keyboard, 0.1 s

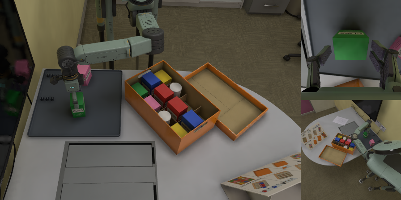R -271 992 774, 0 100 0, -19 0 98, 90. Base. Camera 1098, 5 79 62, 100 -6 0

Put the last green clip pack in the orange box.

-
